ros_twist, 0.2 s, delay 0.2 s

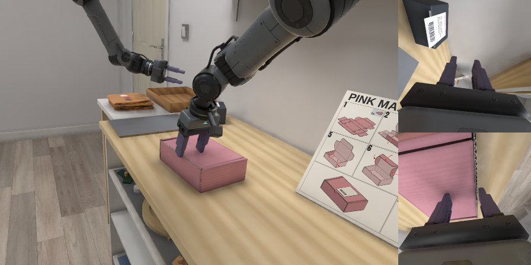R 246 -23 82, -4 34 -94, -99 -14 -1, 57. L 432 474 190, 78 -60 -18, 17 -8 98, 34. Base. Camera -92 -693 402, 45 83 -34, 89 -46 6

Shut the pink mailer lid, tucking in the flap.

right_twist: {linear: {x: 0.000, y: 0.000, z: 0.000}, angular: {x: 0.00, y: 0.00, z: 0.00}}
right_gripper: {position: 0.057}
left_twist: {linear: {x: 0.004, y: 0.002, z: 0.001}, angular: {x: 0.00, y: 0.00, z: 0.00}}
left_gripper: {position: 0.034}
cmd_vel: {linear: {x: 0.000, y: 0.000}, angular: {z: 0.00}}
